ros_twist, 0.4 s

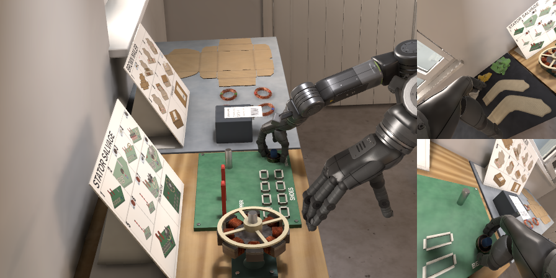R 563 -524 26, 0 0 -100, 68 -73 -1, 46, tips 14 17 124, 24 78 125, 6 78 125, -10 43 56, -22 42 51. L 527 282 360, -1 0 -100, -100 0 1, 96, tips 15 12 123, 21 -106 124, 4 -106 125, -13 -107 122, -28 -104 102. Base. Camera 723 1145 939, 1 -89 -45, -100 1 -5

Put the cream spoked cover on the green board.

right_twist: {linear: {x: 0.002, y: 0.009, z: 0.087}, angular: {x: 0.00, y: 0.00, z: 0.00}}
right_gripper: {position: 0.049}
right_thumb: {thumb_x: 0.002, thumb_y: -0.001, thumb_z: -0.001}
right_index: {index_x: 0.000, index_y: 0.000, index_z: 0.000}
right_middle: {middle_x: 0.000, middle_y: -0.001, middle_z: 0.002}
right_ring: {ring_x: 0.000, ring_y: -0.006, ring_z: 0.011}
right_little: {little_x: 0.000, little_y: -0.005, little_z: 0.011}
left_twist: {linear: {x: 0.001, y: -0.001, z: 0.000}, angular: {x: 0.00, y: 0.00, z: 0.00}}
left_gripper: {position: 0.096}
left_thumb: {thumb_x: 0.000, thumb_y: 0.000, thumb_z: 0.000}
left_index: {index_x: 0.000, index_y: 0.000, index_z: 0.000}
left_middle: {middle_x: 0.000, middle_y: 0.000, middle_z: 0.000}
left_ring: {ring_x: 0.000, ring_y: 0.000, ring_z: 0.000}
left_little: {little_x: 0.000, little_y: 0.000, little_z: 0.000}
cmd_vel: {linear: {x: 0.000, y: 0.000}, angular: {z: 0.000}}
